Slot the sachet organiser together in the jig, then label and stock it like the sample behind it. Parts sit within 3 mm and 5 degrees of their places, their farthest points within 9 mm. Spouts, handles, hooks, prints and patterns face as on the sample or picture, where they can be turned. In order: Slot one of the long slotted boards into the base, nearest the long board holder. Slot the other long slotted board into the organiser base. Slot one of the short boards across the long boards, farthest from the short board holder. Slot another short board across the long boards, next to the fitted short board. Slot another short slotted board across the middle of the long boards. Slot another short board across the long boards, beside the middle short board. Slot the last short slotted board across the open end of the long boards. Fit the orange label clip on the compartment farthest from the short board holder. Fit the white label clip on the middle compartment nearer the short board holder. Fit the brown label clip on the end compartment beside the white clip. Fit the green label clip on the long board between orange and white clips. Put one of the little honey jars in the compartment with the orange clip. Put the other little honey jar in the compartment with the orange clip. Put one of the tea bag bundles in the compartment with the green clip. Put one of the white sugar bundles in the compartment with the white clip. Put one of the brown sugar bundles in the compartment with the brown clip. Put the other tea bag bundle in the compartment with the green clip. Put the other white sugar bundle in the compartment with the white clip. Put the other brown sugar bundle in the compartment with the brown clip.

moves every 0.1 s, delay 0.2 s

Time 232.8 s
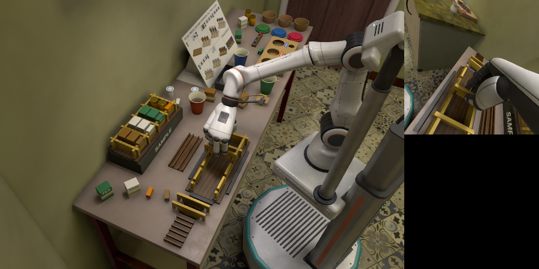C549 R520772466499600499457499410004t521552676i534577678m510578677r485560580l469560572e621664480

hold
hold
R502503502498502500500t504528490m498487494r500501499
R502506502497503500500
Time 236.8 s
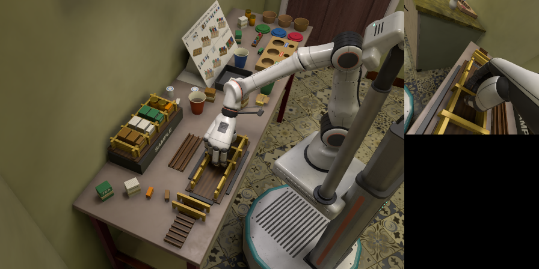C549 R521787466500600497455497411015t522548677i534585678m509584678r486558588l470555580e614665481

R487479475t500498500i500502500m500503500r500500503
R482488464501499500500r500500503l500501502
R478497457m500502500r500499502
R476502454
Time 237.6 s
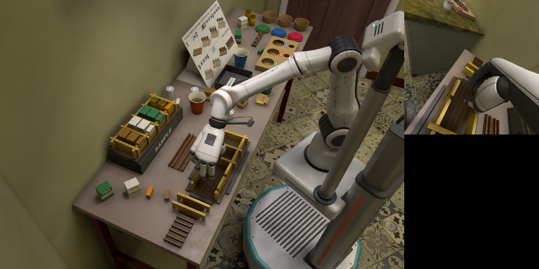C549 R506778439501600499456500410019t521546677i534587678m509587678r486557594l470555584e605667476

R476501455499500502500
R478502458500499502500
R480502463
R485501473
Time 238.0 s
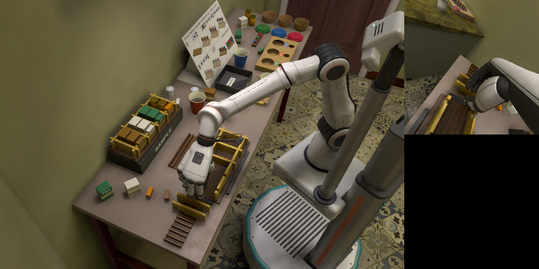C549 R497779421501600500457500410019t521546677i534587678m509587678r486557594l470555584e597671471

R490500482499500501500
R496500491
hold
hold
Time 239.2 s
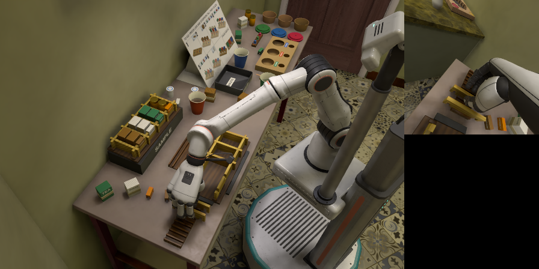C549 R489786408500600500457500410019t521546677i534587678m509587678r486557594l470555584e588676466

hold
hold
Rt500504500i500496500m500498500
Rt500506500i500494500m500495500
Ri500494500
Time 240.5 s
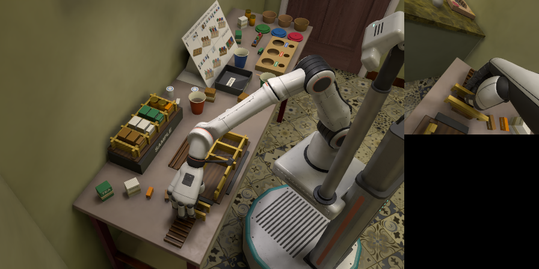C549 R489788408500600500457500410006t521552677i534578678m509579678r486557593l470556584e587676465

R501490500i497484494m499487494r500500496l501501497
R501479501t504529489m499488494r500501496l501501497
R502467504r500501496l500501497
R505461509
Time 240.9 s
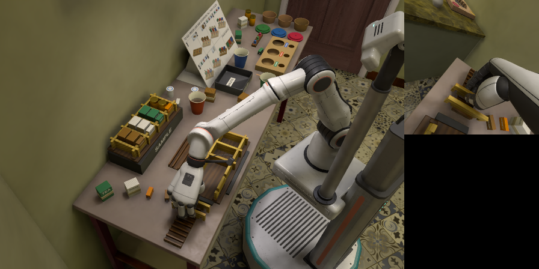C549 R490787408500600500457500410004t521553676i534578678m509579677r486557588l470557579e588676466

R512467522i496486494r499501496l500501497
R520479535
R525492543r499501497l500501497
R527499546
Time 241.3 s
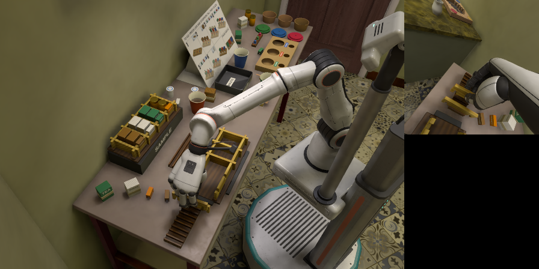C549 R493771414499600500457499410004t521553677i535578678m509579678r486558583l470559575e598670470

R527503546r500502498
R527504545
R524504542
R522503537
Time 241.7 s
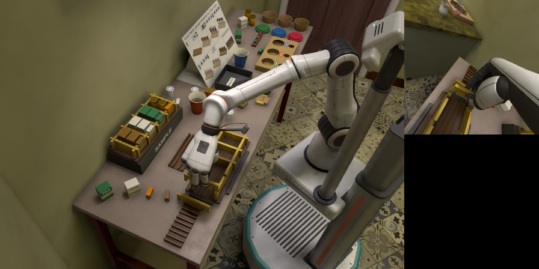C549 R504771434499600499457498410004t521553677i534578678m509580678r486560580l469559572e610666476

R517502529
R512502520
R506501510
hold
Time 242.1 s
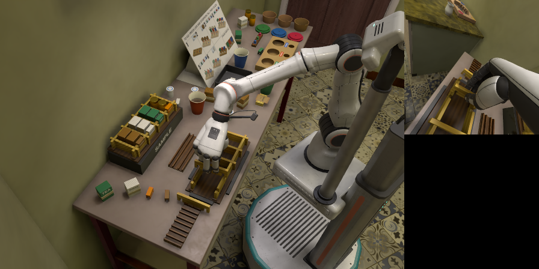C549 R511772447499600499457498410004t521553677i534578678m509580678r486560580l469559572e615665478

hold
hold
hold
R501503501498503500500
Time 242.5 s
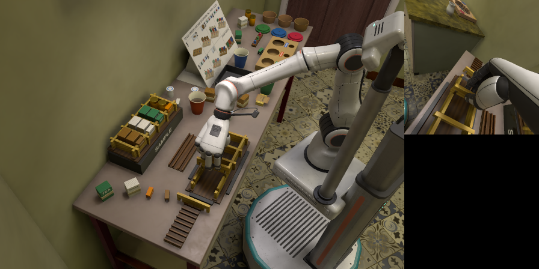C549 R513772449500600500457499410004t521553677i534578678m509580678r486560580l469559572e616665478

R502506502497505500500
R502505502
R501501501499501501500
hold
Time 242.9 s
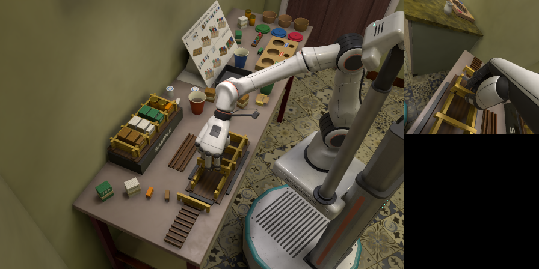C549 R513774450500600497453498412004t521553677i534578678m509580678r486560580l469559572e616665478

hold
R501500501500501500500t505529488i496485494m498487493r500501499
R501503500
R502508500
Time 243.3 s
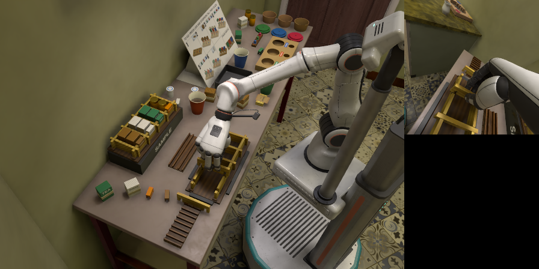C549 R513774450499600497453497412004t521553677i534578678m509580678r486560580l469559572e616665478

R501513500
R501516501
R501518501
R501518501
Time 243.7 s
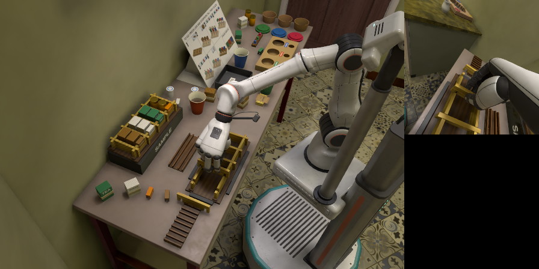C549 R513778450500600496452497412004t521553676i534578678m508579677r486561579l469559572e615665478

R501518501500500501500
R500520502t503529489m500488495
R499523502
R499523502
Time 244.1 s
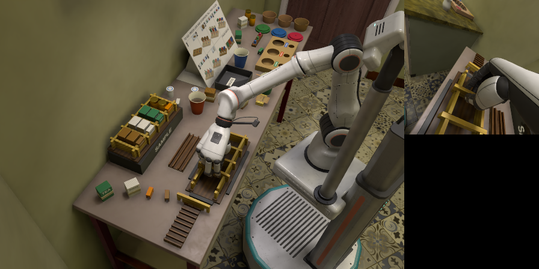C549 R514783449499600496452496412004t521553676i534578678m508579676r486561579l469559572e612666479

hold
hold
R500515502
R500509501
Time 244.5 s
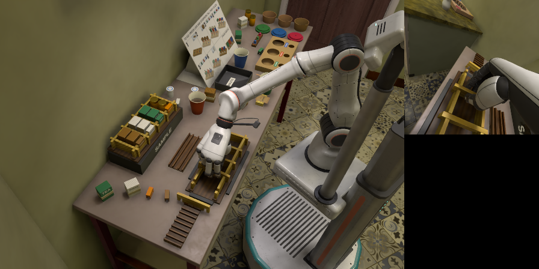C549 R514784449498600496452495412004t522554676i534578678m509579676r486561579l469559572e612666479

R500505501
R501501501
R501500500500498500500
R500500499500496500500
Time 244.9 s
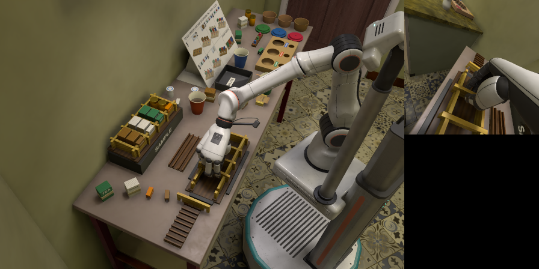C549 R513784449499600497452496412004t522553676i534578678m509579676r486561579l469559572e612666479

R500500499500496500500
R500501500499497499500
R501501500499498499500
hold
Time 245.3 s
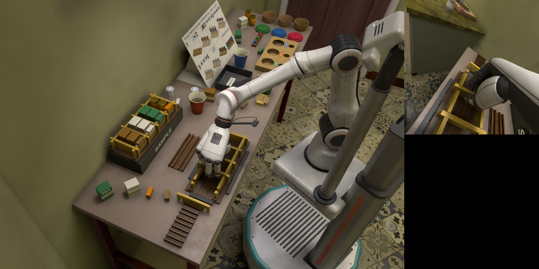C549 R513784449499600497456497410004t522553676i534578678m509578676r486561579l469559572e611666479

R501501499
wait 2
R501499499500499500500
R500498498500497500500
R500498498499496500500
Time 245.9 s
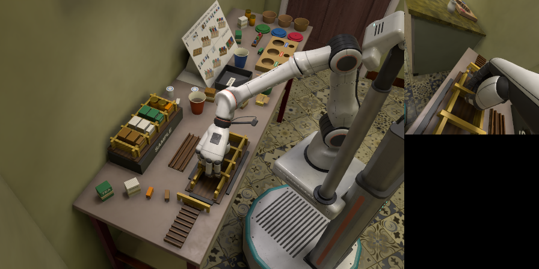C549 R513784449499600497457497410004t522553676i534578678m509578676r486561579l469559572e610666479

R500498498499496500500
hold
R500499497
hold
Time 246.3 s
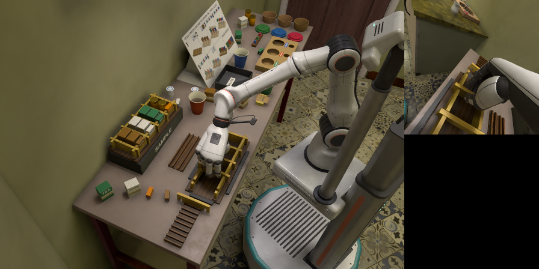C549 R513784449499600497462497408004t523552677i534578678m509577676r486561579l469559572e609666479

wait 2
R501501499
R501502500
R501503500500501500500
R501505500500502500500
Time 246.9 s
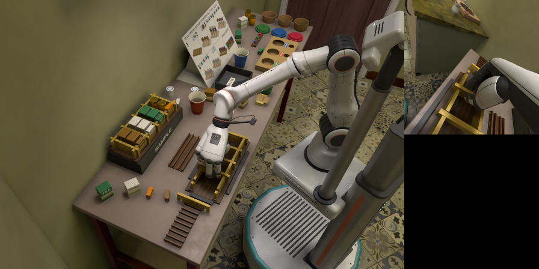C549 R513784449499600496462497408004t522553677i534578678m509577676r486561579l469559572e609667479

R501506500
hold
hold
R501506501500501500500
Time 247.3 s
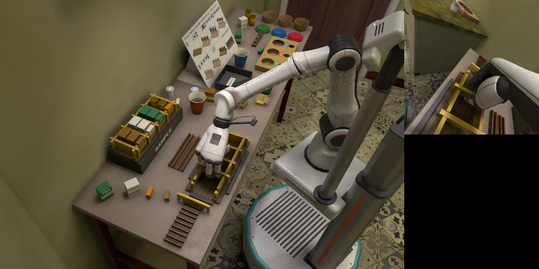C549 R513784449499600496460496408004t522553677i534578678m509577676r486561579l469559572e609666479

R501505502500502500500
R502505503500503500500
R502505503
R502505504500502499500
R502505504500502499500
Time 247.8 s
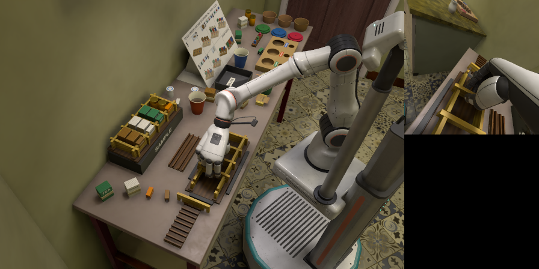C549 R513784449499600496458496409004t522553676i534578678m509578676r486561579l469559572e610666479

R502505503500502500500
R502503502
hold
hold
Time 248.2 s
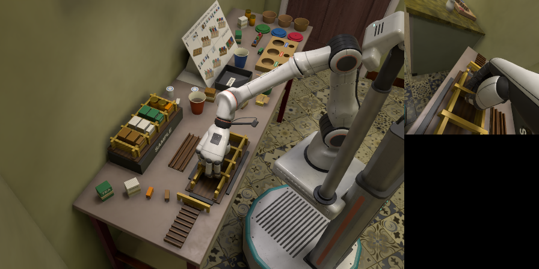C549 R513785450499600496455496411004t522553676i534578678m509579677r486561579l469559572e610666479

hold
R501504501500500499500
R500508501499500498500
R500510501
